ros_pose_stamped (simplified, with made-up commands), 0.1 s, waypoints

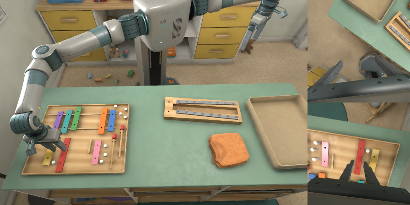R 423 -800 846, 0 1 -100, -47 -88 -1, 39. L 431 331 1027, 1 0 -100, 24 -97 0, 128. Base. Camera 911 -546 1658, -50 27 -82, 49 87 -1
right_pose: {position: {x: 0.4233, y: -0.8000, z: 0.8460}, orientation: {x: -0.971, y: 0.241, z: 0.002, w: 0.005}}
right_gripper: {position: 0.0389}
left_pose: {position: {x: 0.4313, y: 0.3314, z: 1.0267}, orientation: {x: 0.993, y: 0.121, z: 0.003, w: 0.000}}
left_gripper: {position: 0.1280}
base: {forward: 0.0000, left: 0.0000, turn_left: 0.000}

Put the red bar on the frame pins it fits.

right_pose: {position: {x: 0.4237, y: -0.8070, z: 0.8282}, orientation: {x: -0.969, y: 0.246, z: -0.001, w: -0.001}}
left_pose: {position: {x: 0.4313, y: 0.3315, z: 1.0267}, orientation: {x: 0.993, y: 0.116, z: 0.002, w: 0.001}}
base: {forward: -0.0004, left: 0.0005, turn_left: 0.000}
